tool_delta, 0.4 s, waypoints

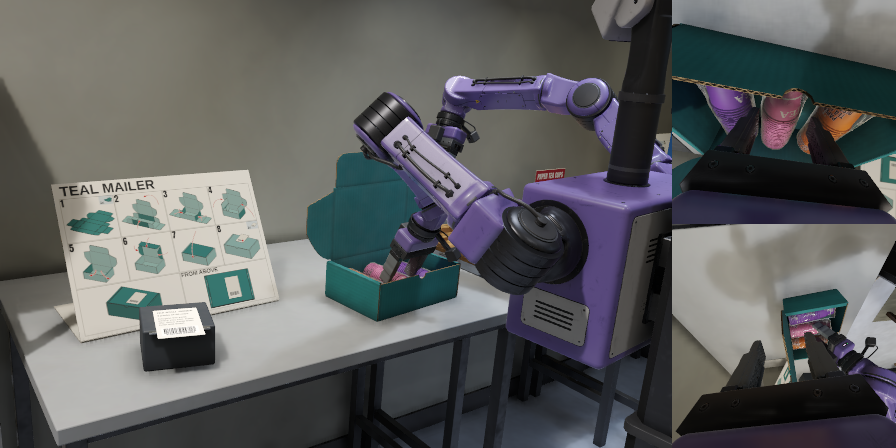R 251 296 1583, -28 93 -24, 65 0 -76, 56. L 166 486 1379, -28 90 34, -77 0 -64, 67. Base. Camera 1347, 1 26 96, 100 -5 0

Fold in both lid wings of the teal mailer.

R500501500500500500500 L465517408483502466497 B500500500
